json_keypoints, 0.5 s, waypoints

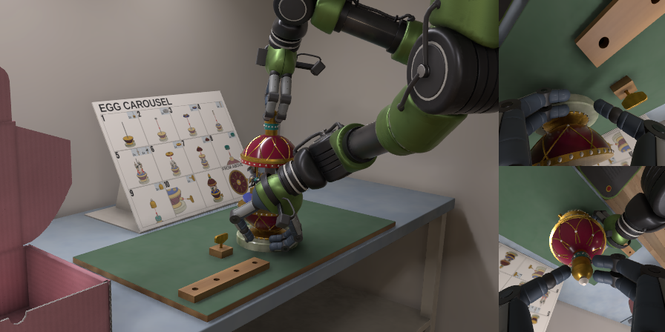R 517 30 257, 4 16 -99, -72 69 8, 27, tips 0 -23 130, 12 22 131, -12 21 131. L 485 90 32, 39 -8 -92, 69 68 23, 30, tips 0 24 130, 12 -23 130, -12 -23 131. Base. Camera -168 923 422, 62 -75 -22, -77 -64 3
{"right": {"points": [512.0, 10.8, 375.1, 533.7, 13.4, 254.7, 499.8, 46.0, 258.6], "thumb": [0.0, -22.8, 129.7], "index": [11.5, 21.5, 131.0], "middle": [-11.5, 21.5, 130.8]}, "left": {"points": [438.5, 99.9, 142.1, 502.5, 107.6, 37.8, 467.7, 73.2, 26.1], "thumb": [0.0, 24.1, 129.7], "index": [11.5, -23.3, 130.5], "middle": [-11.5, -23.4, 130.7]}, "base": [0.0, 0.0, 0.000]}

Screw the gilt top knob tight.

{"right": {"points": [512.9, 10.7, 373.7, 530.9, 16.2, 253.7, 505.0, 42.4, 256.8], "thumb": [0.0, -17.6, 128.0], "index": [11.5, 16.5, 131.0], "middle": [-11.5, 14.6, 130.8]}, "left": {"points": [436.6, 99.3, 134.4, 503.5, 111.6, 31.3, 463.1, 71.9, 16.9], "thumb": [0.0, 24.0, 129.8], "index": [11.5, -23.4, 130.4], "middle": [-11.5, -39.5, 137.7]}, "base": [-0.1, -0.1, 0.000]}
